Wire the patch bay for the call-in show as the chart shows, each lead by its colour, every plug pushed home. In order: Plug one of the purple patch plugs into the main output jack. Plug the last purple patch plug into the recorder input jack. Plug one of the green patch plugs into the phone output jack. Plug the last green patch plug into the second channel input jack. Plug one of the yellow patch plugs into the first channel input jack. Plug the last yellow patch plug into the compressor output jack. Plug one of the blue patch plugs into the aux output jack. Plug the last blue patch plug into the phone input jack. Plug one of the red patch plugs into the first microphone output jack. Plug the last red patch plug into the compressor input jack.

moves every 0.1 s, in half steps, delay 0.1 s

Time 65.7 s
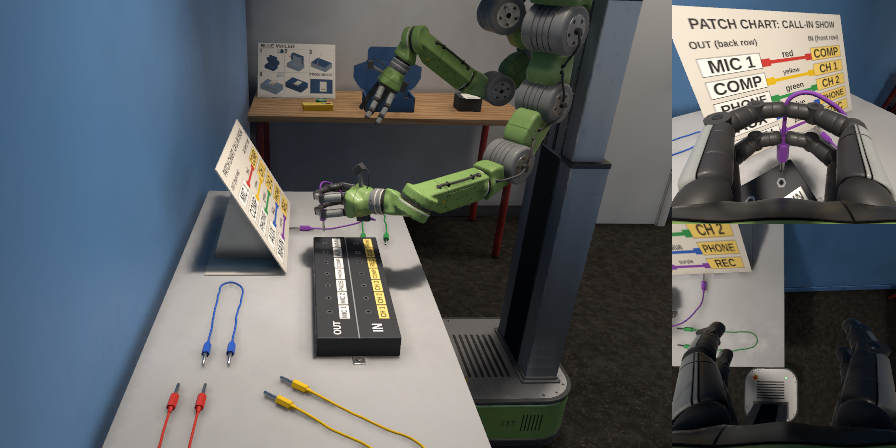C525 R531606670451587493493505600126t518426647i518574647m482574647r482426647e630587685 L494631556412518544545502589000t518506630i518495631m482491631r482509631e612609573

L500528500
L500530500
L503524501
L503520501
L503516501
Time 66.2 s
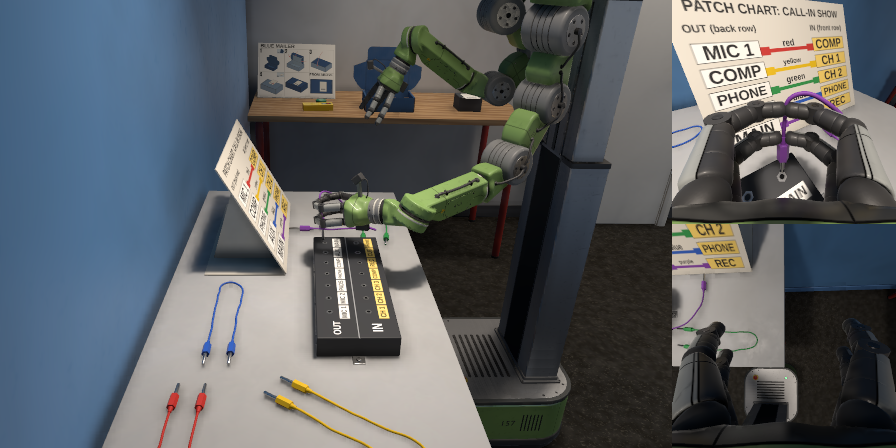C525 R531606670451587493493505600126t518426647i518574647m482574647r482426647e630587685 L494637556412518545546502589000t518506630i518495631m482491631r482509631e611609572

L504514499
L508516498
L508516500t500495497i500508495m500509495r500490495
Lt500494497i500510494m500511494r500489494
Lt500493496i500511493m500512493r500487493
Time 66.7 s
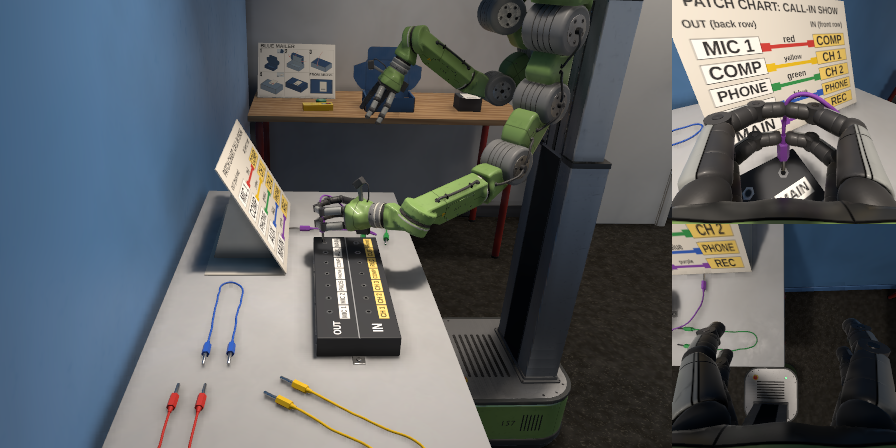C525 R532606671451587493493505600126t518426647i518574647m482574647r482426647e630587685 L495639555412517544545503589000t518506630i518495631m482491631r482509631e610609571

Lt500492495i500513491m500514492r500486492
L503512501t500491494i500515490m500516490r500484490
L501500504
L500484506
L499470504
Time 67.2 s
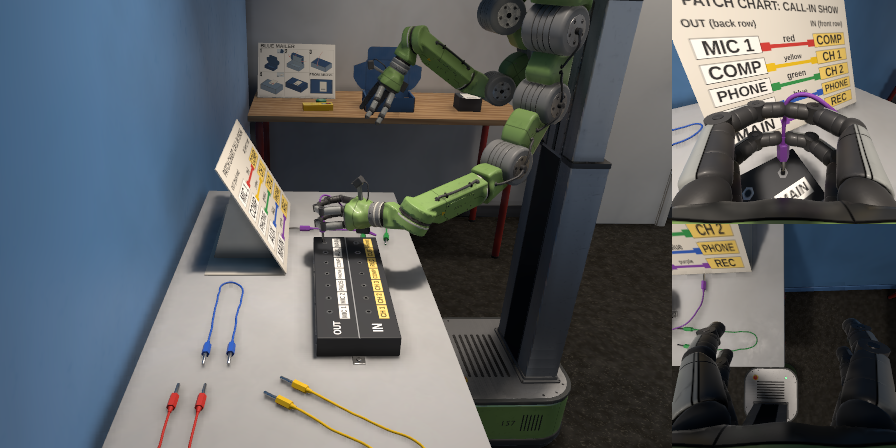C525 R532606670451587493493505600126t518426647i518574647m482574647r482426647e630587685 L494639556412518544545502589000t518506630i518495630m482491630r482508630e610609571

L501464502t500492495i500513491m500513492r500486492
L503470503t500495497i500508495m500509495r500491495
L505476503t500496498i500507496m500507496r500492496
L503486501
Lm500508496
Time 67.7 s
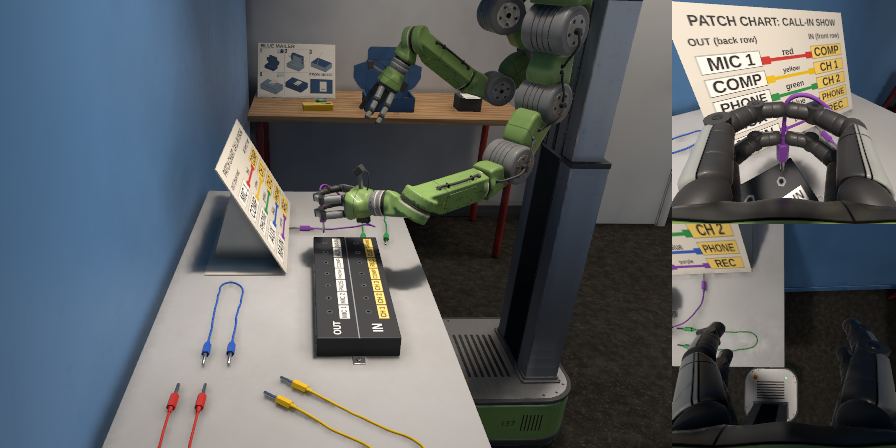C525 R532606670451587493493505600126t518426647i518574647m482574647r482426647e630587685 L494632556412518544545502589000t518506630i518495631m482490631r482509631e612609573

hold
hold
hold
hold
L503510501
L503524503
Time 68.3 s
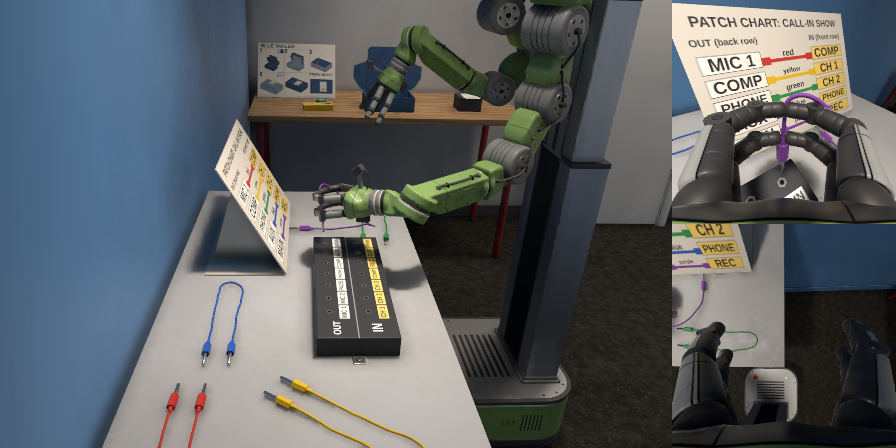C525 R531606670451587493493505600126t518426647i518574647m482574647r482426647e630587685 L494632556412518544545502589000t518506630i518495631m482490631r482509631e611609573

L503528503
L503524501
L502518499
L503516501
L504514499
